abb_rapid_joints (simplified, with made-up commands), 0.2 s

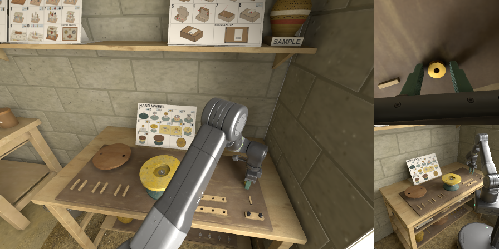R joints 72 59 69 0 53 -108, 187 -589 30, 0 0 -100, 59 -81 0, 43. Torso joints 468. Base. Camera -94 -50 730, 72 -44 -54, -52 -85 0
MoveAbsJ [71.6,58.9,68.6,0.0,52.6,-107.6], v10, fine, tool0;
g_MoveTo 42.6;
Set_torso [467.7];
Set_base [0.0,0.0,0.0];

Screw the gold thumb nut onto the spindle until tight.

g_MoveTo 19.6;
Set_base [-0.1,0.0,0.0];
